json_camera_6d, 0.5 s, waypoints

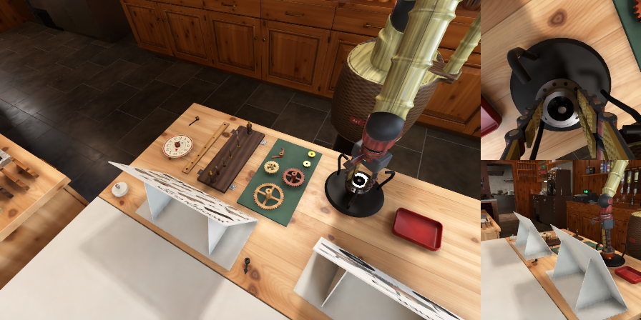R 398 67 823, 18 55 82, -51 -66 55, 50. Base. Camera 810, -8 -62 -78
{"arm": {"position": [0.398, 0.067, 0.823], "rotation": [-0.839, 0.519, -0.164, -0.514, -0.658, 0.550], "gripper": 0.050}, "base": [0.000, 0.000, 0.000]}

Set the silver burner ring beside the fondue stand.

{"arm": {"position": [0.399, 0.066, 0.822], "rotation": [-0.839, 0.519, -0.164, -0.514, -0.659, 0.549], "gripper": 0.040}, "base": [0.000, 0.000, 0.000]}
